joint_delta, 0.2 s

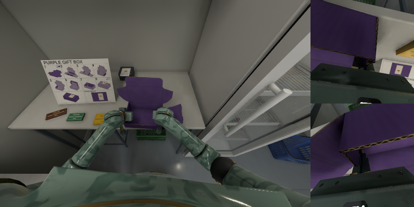R joints 25 3 -51 90 18 -92 79, 480 -6 896, 60 2 -80, -2 100 1, 3. L joints 3 20 -22 112 20 -78 53, 463 217 901, 67 2 -74, -3 100 0, 9. Torso joints 436. Base. Head 5 52. Camera 111 6 1467, 62 6 -78, 9 -100 0

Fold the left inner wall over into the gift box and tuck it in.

R500502497494501509497502 L501502502502504497499496 E501500
